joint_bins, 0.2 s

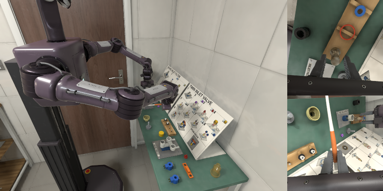R joints 77 14 -93 65 -43 20 -36, 572 117 175, 0 71 -71, 0 71 71, 9. L joints 90 57 -124 67 -57 13 -144, 504 480 70, 0 0 -100, 92 39 0, 40. Torso joints 860. Base. Camera 380 -691 701, 7 87 -49, 100 -8 0

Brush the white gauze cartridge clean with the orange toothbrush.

128 128 128 128 128 128 128 0 128 126 128 127 127 128 129 1 128 128 128 128
